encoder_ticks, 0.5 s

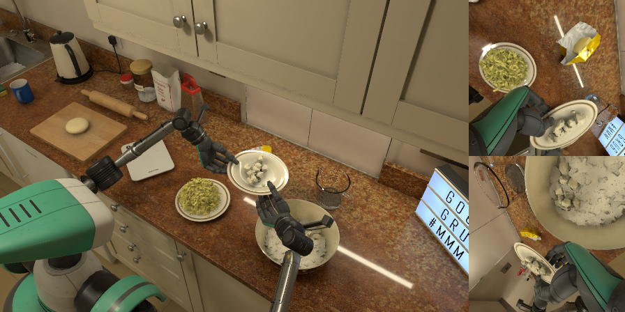R joints 59 83 -30 101 -46 53 -52, 576 -286 208, 53 80 27, 23 18 -96, 53, tips 15 15 124, 21 84 125, 4 80 125, -13 80 122, -27 82 109. L joints 97 4 -47 63 79 -89 152, 619 -126 194, 17 -95 -26, -1 -26 97, 0, tips 16 -38 124, 21 -52 126, 5 -52 125, -12 -48 121, -28 -49 109. Torso joints 176. Camera -68 -662 1082, 56 44 -70, 58 -81 -4
2717,2989,1701,3202,1523,2650,1451,53,15,15,124,21,84,125,4,80,125,-13,80,122,-27,82,109,3152,2095,1516,2770,2949,1030,3778,0,16,-38,124,21,-52,126,5,-52,125,-12,-48,121,-28,-49,109,176

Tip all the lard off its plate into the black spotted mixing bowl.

2658,3125,1690,3195,1713,2655,1301,51,15,14,124,21,80,125,4,79,124,-13,80,122,-27,81,109,3150,2097,1517,2774,2949,1032,3779,0,19,-77,102,19,-28,114,5,-41,120,-12,-45,120,-28,-49,109,176
